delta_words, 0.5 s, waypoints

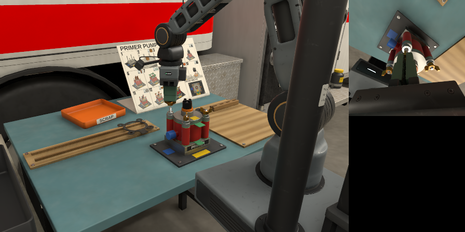R -11 300 855, 0 100 0, 10 0 100, 3. Base. Camera 466, 0 39 92, 100 -1 0

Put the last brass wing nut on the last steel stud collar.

R down 19 cw 7 close 3 B500500500
